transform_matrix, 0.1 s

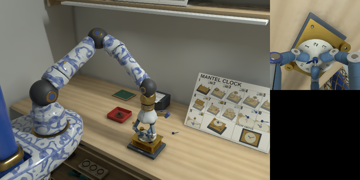R 333 -334 71, -1 0 -100, -100 -3 1, 25, tips 0 -21 132, 18 10 132, -18 10 132. Base. Camera -446 -791 766, 74 50 -45, 56 -83 0
matrix: 0.033 -0.999 -0.006 0.333 -0.999 -0.033 -0.003 -0.334 0.003 0.007 -1.000 0.071; gripper: 0.025; thumb: 0.000 -0.021 0.132; index: 0.018 0.010 0.132; middle: -0.018 0.010 0.132
base: 0.000 0.000 0.000

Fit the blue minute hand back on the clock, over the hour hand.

matrix: 0.046 -0.999 -0.006 0.337 -0.999 -0.046 -0.004 -0.335 0.004 0.006 -1.000 0.090; thumb: 0.000 -0.020 0.132; middle: -0.018 0.011 0.133
